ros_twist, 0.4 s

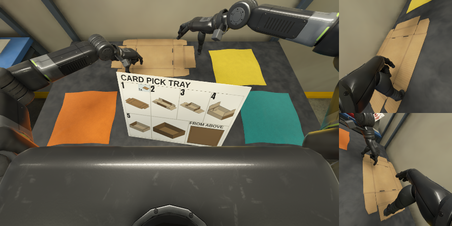R 562 -90 183, 15 21 -97, 56 79 26, 96, tips 15 -12 123, 21 106 124, 4 106 125, -13 107 122, -28 104 102. L 552 189 47, 5 3 -100, -78 62 -2, 51, tips 15 -2 122, 14 -94 124, 6 -44 75, -10 -40 66, -22 -39 60. Base. Head 0 66. Camera 61 0 573, 39 0 -92, 0 -100 0

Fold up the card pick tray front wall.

right_twist: {linear: {x: 0.000, y: 0.000, z: 0.000}, angular: {x: 0.00, y: 0.00, z: 0.00}}
right_gripper: {position: 0.096}
right_thumb: {thumb_x: 0.000, thumb_y: 0.000, thumb_z: 0.000}
right_index: {index_x: 0.000, index_y: 0.000, index_z: 0.000}
right_middle: {middle_x: 0.000, middle_y: 0.000, middle_z: 0.000}
right_ring: {ring_x: 0.000, ring_y: 0.000, ring_z: 0.000}
right_little: {little_x: 0.000, little_y: 0.000, little_z: 0.000}
left_twist: {linear: {x: 0.056, y: 0.005, z: -0.018}, angular: {x: 0.12, y: -0.13, z: -0.44}}
left_gripper: {position: 0.071}
left_thumb: {thumb_x: 0.003, thumb_y: 0.018, thumb_z: -0.002}
left_index: {index_x: 0.001, index_y: -0.020, index_z: -0.002}
left_middle: {middle_x: 0.000, middle_y: 0.000, middle_z: 0.000}
left_ring: {ring_x: 0.000, ring_y: 0.000, ring_z: 0.000}
left_little: {little_x: 0.000, little_y: 0.000, little_z: 0.000}
cmd_vel: {linear: {x: 0.000, y: 0.000}, angular: {z: 0.000}}
head: {pan: 0.00, tilt: 0.00}
